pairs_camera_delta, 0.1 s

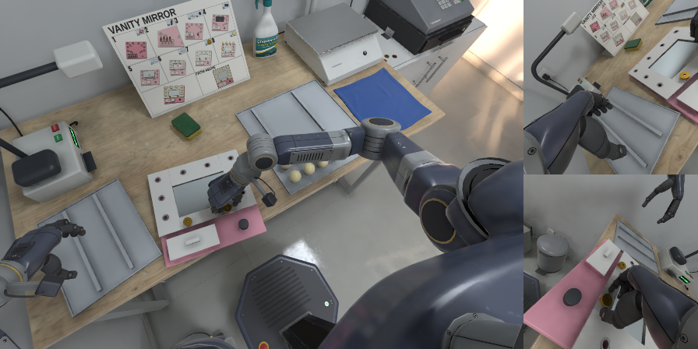R -102 96 712, -3 44 90, -90 38 -22, 21, tips 15 22 124, 15 72 126, 6 44 74, -10 40 66, -21 39 59. L -414 172 533, -3 44 90, 17 89 -42, 74, tips 15 -2 125, 21 -91 126, 4 -91 125, -13 -92 122, -28 -94 108. Base. Camera 1611, 3 -44 -90

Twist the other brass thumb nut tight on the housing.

R: position x=+0 y=+0 z=+1 rotation rx=+0.2 ry=-0.3 rz=+0.2 grip=-4 thumb thumb_x=+0 thumb_y=+3 thumb_z=+0 index index_x=+0 index_y=-4 index_z=+0 middle middle_x=+0 middle_y=-1 middle_z=+0 little little_x=+0 little_y=+0 little_z=+0 | L: grip=+1 thumb thumb_x=+0 thumb_y=-1 thumb_z=+0 index index_x=+0 index_y=+1 index_z=+0 middle middle_x=+0 middle_y=+1 middle_z=+0 little little_x=+0 little_y=+0 little_z=+0 | base forward=+0 left=+0 turn_left=+0.0
